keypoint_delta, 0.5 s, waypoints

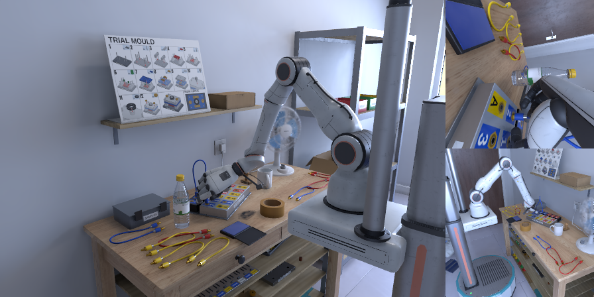R -80 588 1353, -53 74 41, -67 -7 -74, 30, tips 23 31 156, 23 102 158, 9 61 107, -15 56 97, -30 55 85. Base. Camera 641, 0 25 97, 100 0 0

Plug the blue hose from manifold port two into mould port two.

R515459487504501504498501497t500500500i500501500m499501499r501501497l500500500 B500500500
